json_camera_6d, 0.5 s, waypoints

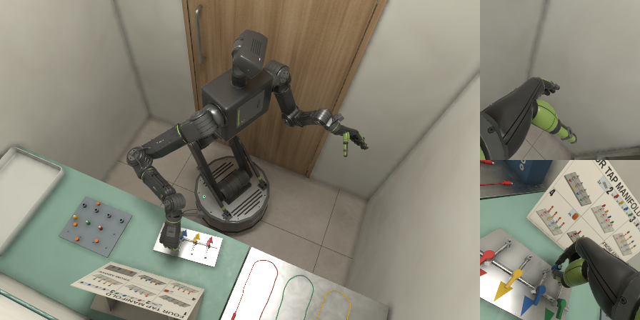R -266 356 1471, -6 52 85, -17 83 -53, 2, tips 17 35 124, 17 58 125, 7 45 63, -10 43 56, -22 42 51. L 532 -43 1618, 32 95 3, -89 31 -32, 96, tips 15 12 123, 21 -106 124, 4 -106 125, -13 -107 122, -28 -104 102. Base. Camera 1542, 3 -50 -86
{"right": {"position": [-0.266, 0.356, 1.471], "rotation": [0.984, 0.177, -0.037, -0.169, 0.833, -0.526], "gripper": 0.002, "thumb": [0.017, 0.035, 0.124], "index": [0.017, 0.058, 0.125], "middle": [0.007, 0.045, 0.063], "ring": [-0.010, 0.043, 0.056], "little": [-0.022, 0.042, 0.051]}, "left": {"position": [0.532, -0.043, 1.618], "rotation": [0.315, -0.073, -0.946, -0.893, 0.314, -0.322], "gripper": 0.096, "thumb": [0.015, 0.012, 0.123], "index": [0.021, -0.106, 0.124], "middle": [0.004, -0.106, 0.125], "ring": [-0.013, -0.107, 0.122], "little": [-0.028, -0.104, 0.102]}, "base": [0.000, 0.000, 0.000]}

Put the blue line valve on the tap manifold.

{"right": {"position": [-0.265, 0.358, 1.473], "rotation": [0.985, 0.167, -0.036, -0.160, 0.832, -0.532], "gripper": 0.000, "thumb": [0.018, 0.050, 0.119], "index": [0.019, 0.041, 0.119], "middle": [0.007, 0.044, 0.063], "ring": [-0.010, 0.042, 0.056], "little": [-0.021, 0.041, 0.051]}, "left": {"position": [0.532, -0.043, 1.618], "rotation": [0.315, -0.074, -0.946, -0.893, 0.314, -0.322], "gripper": 0.096, "thumb": [0.015, 0.012, 0.123], "index": [0.021, -0.106, 0.124], "middle": [0.004, -0.106, 0.125], "ring": [-0.013, -0.107, 0.122], "little": [-0.028, -0.104, 0.102]}, "base": [0.000, 0.000, 0.000]}
